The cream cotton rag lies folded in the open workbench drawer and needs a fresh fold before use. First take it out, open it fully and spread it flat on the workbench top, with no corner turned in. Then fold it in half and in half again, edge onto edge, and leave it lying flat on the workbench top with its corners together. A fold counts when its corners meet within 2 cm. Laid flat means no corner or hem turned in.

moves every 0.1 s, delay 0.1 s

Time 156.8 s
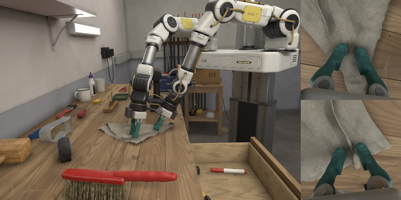C515 R485591448480597490541499409018e523488505 L506592465450586503506500600013e570478465

hold
R501500500
hold
hold
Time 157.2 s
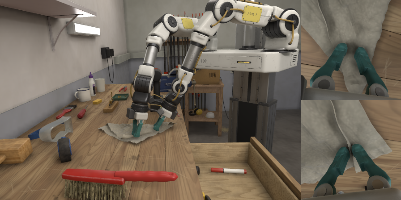C515 R486592448480597490541499409005e523488504 L506592465450587503506500600013e570478465

hold
R499499500
R497499499
R495499497
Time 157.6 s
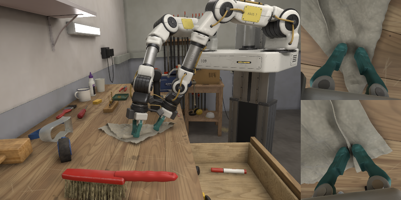C515 R485592448480597490541500409005e523488504 L506592465450586503506500600013e570478465

R493498496
R492498496
R491499496
R491499496
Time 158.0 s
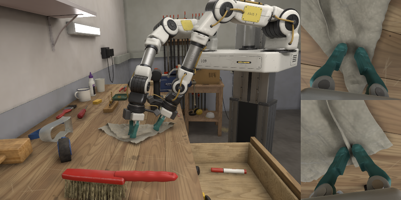C515 R482592446480597490541499409005e523491504 L506592465450587503506500600013e570478465

R491499496
R492498496
R494499496
R496498497
